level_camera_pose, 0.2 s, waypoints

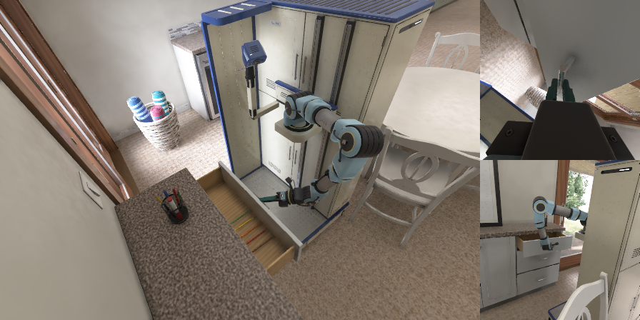R 1 917 622, -91 36 19, -40 -87 -28, 10. Camera 972, -8 71 70, 99 11 0
R500729405409536519460413472010

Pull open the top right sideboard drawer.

R508729411409537519458413472000
